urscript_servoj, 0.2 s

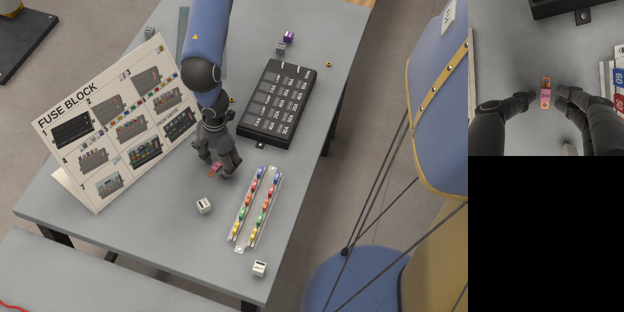R joints 84 26 -125 109 -56 -17 20, 595 -101 22, 0 0 -100, -86 52 0, 34, tips 0 -29 176, 15 27 178, -15 27 178. Torso joints 941. Base. Camera 462 738 1251, 6 -58 -81, -99 -10 0
servoj([1.4628, 0.4512, -2.1757, 1.8941, -0.9763, -0.2933, 0.3564])
rq_move(198)
set_thumb([0.000, -0.029, 0.176])
set_index([0.015, 0.027, 0.178])
set_middle([-0.015, 0.027, 0.178])
set_torso([0.941])
set_base([0.000, 0.000, 0.0000])

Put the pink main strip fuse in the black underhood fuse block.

servoj([1.4607, 0.4536, -2.1763, 1.8928, -0.9736, -0.2943, 0.3522])
rq_move(197)
set_thumb([0.000, -0.028, 0.177])
set_index([0.015, 0.027, 0.179])
set_middle([-0.015, 0.027, 0.179])
